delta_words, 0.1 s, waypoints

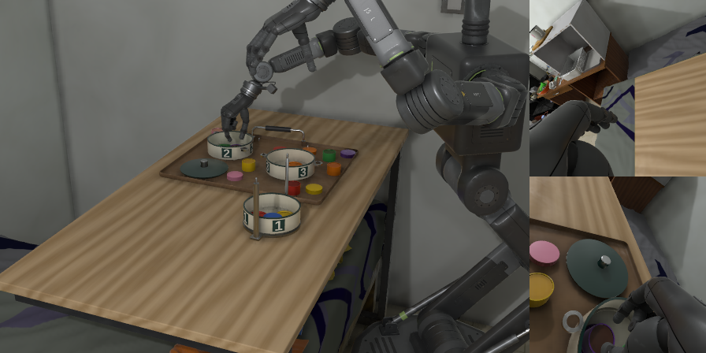R -88 759 2012, 1 100 0, -87 0 -48, 14, tips 15 27 124, 15 68 125, 7 43 74, -10 40 66, -21 39 60. L 38 339 1292, 0 100 0, 100 0 8, 96, tips 15 12 123, 21 -106 124, 4 -106 125, -13 -107 122, -28 -104 102. Base. Camera 832, 0 41 91, 100 -1 0

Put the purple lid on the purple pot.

R right 5 up 6 away 1 tipaway 0 open 3t500497500i500502500m500500500r500500500l500500500 L right 0 tipaway 0 B500500500
